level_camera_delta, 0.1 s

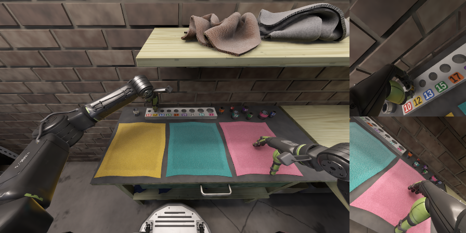R 354 442 212, 0 100 0, 0 0 100, 96, tips 15 -12 123, 21 106 124, 4 106 125, -13 107 122, -28 104 102. L -109 427 498, 0 100 0, 0 0 -100, 11, tips 15 -31 125, 25 -57 126, 7 -58 126, -10 -43 56, -22 -42 51. Base. Head 0 45. Camera 1277, 0 71 71, 100 0 0

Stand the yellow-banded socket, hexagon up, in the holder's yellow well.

R500500500500500500500 L499505500500500500489t502490497i498508497m500503498r500500500l500500500 B500500500 E499500
